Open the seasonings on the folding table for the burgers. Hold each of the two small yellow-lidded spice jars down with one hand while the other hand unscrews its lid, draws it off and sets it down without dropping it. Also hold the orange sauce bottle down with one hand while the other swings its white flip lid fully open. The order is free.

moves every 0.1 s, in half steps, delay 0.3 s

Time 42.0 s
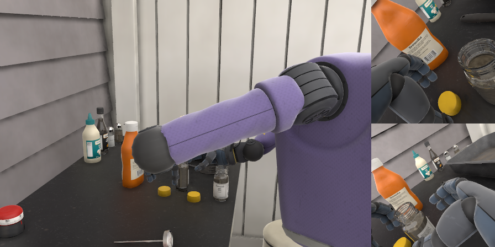C515 R508606518422533447445502583066t517499605i526581607m507581607e618565547 L487610499501600502592500461062t517499605i526422606m507422606e490560414

L504496501e521542501
L502496501e523544502
Le526546504
Le530548504
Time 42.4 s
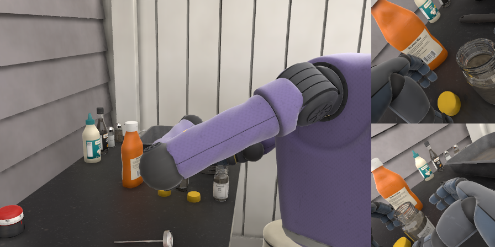C515 R508606518422533447445502583066t517499605i526581607m507581607e618565547 L487610499501600502592500460062t517499605i526422606m507422606e494568413

L502496501e533548508
L504496501e536548509
Le538550513
Le541550514
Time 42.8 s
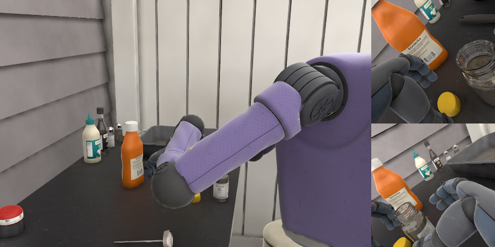C515 R508606518422533447445502583066t517499605i526581607m507581607e618565547 L487610499501600502592500461062t517499605i526422606m507422606e500578413

L502496501e542548518
R504488501494502502500 L498490494506502498500t500507500i500492500m500492500e538538504
R511468510478506504500 L482474472522502490500t500509500i500490500m500490500e524512458
R514450513462510506500 L466458449539502482500e508482411
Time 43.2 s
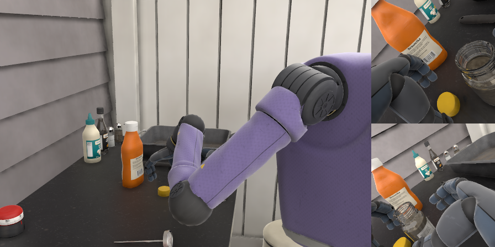C515 R508606518422533447445502583066t517499605i526581607m507581607e618565547 L487610499501600502592500461062t517499605i526422606m507422606e509589416

R506442509451512509500e513490517 L456454441548502479500i500496500m500496500e502460388
R497444505444514508500e500488508 L450458443552504476500
R493440504437516510500e497488503 L435456459557504473500
R492436502431518512500 L420454480566502468500
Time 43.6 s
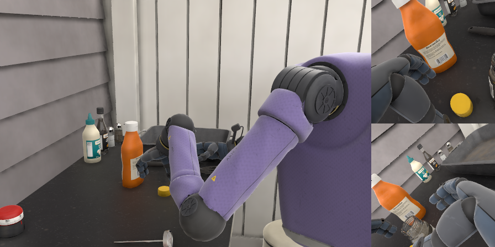C515 R509597520417516446450522584066t517499605i526581607m507581607e621564550 L480603490513595527591500459080t516508605i526412607m507412607e513587399

R491436504426518511500 L413460508570502467500e507522525
R491438504424516510500 L417470538568502468500e491532569
R493438506424516512500 L435478552557502473500
R493438504424518512500 L459486548542502479500
